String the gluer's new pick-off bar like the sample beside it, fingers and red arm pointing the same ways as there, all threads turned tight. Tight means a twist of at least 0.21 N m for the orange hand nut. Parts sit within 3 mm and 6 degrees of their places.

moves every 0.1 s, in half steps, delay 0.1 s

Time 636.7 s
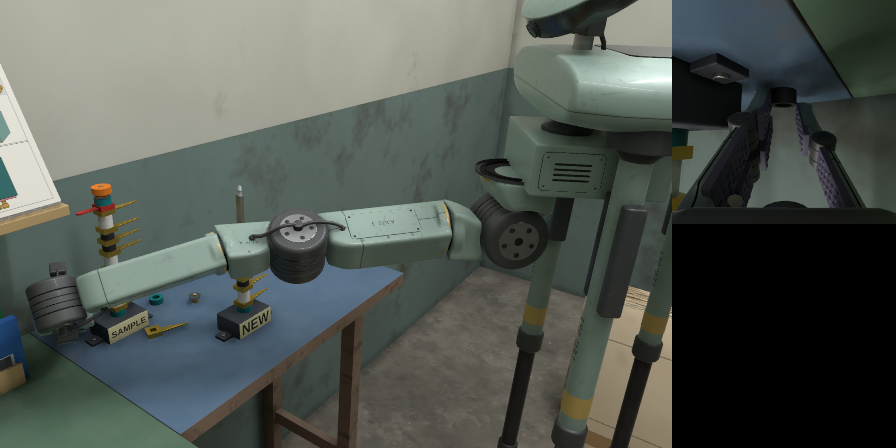C522 R379642472468560574408500460020e483596459

R543438463498498499490
R560436459498496499500
R571434463500494498500
R578432472500492498500
R578432484500492498500
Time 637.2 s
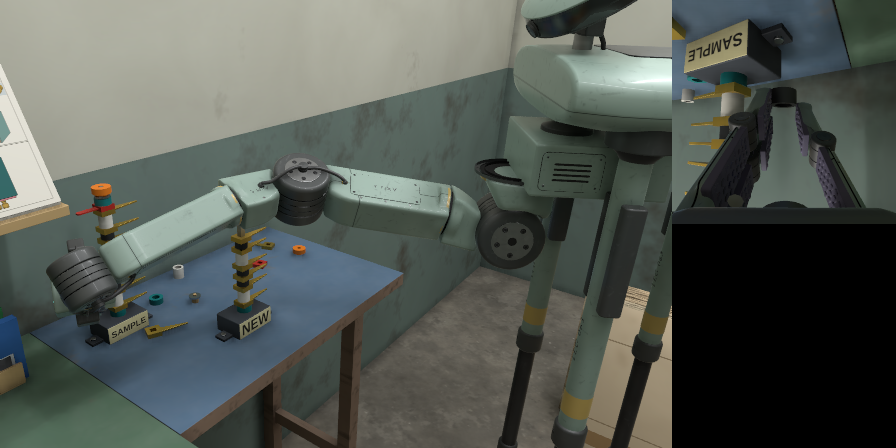C522 R394626462464560571411500455020e483577475

R581428493500490498500
R579430506500490498500
R579430514500488498500
R577430523500486498500
R575430530500486498500
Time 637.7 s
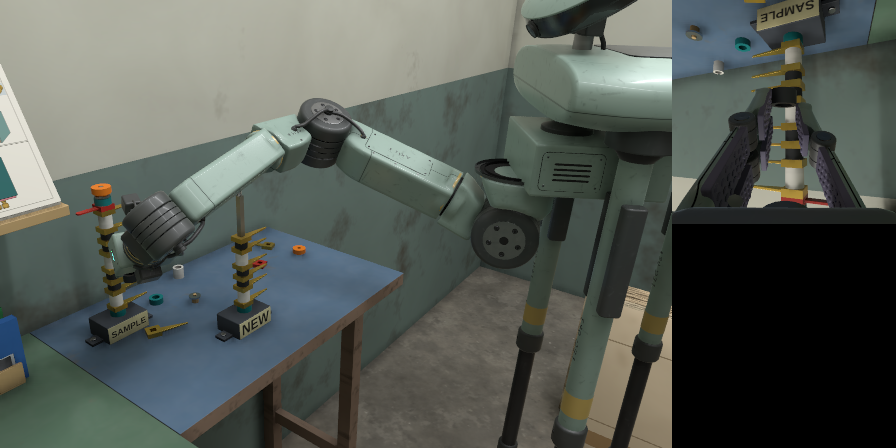C522 R415607462456560566417499445020e491558495

R574430534501484498500e553454578
R572430537502484500500e552472580
R568430535500484500500e549488579
R570426537500484500500e553494576
R566426538501484498500e559486566
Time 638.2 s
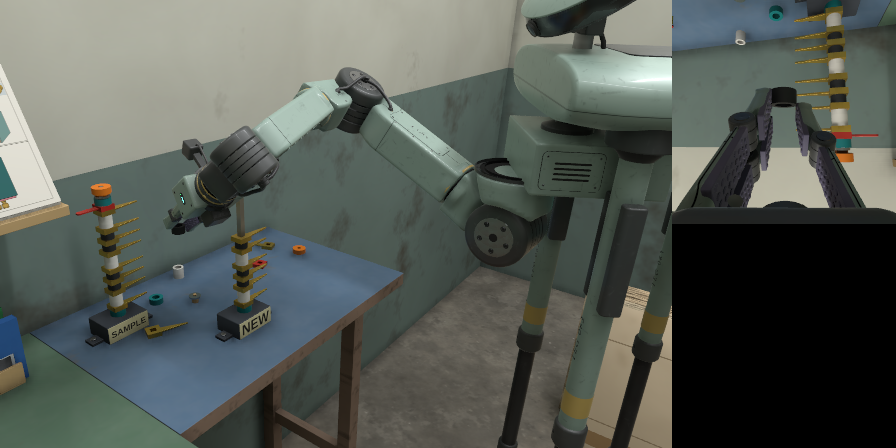C522 R435588472445560558427499432020e505547516

R562424537502484500500
R557424534500486500500
R551430533500488500500
R540446530502490500500
R532464521502490500500
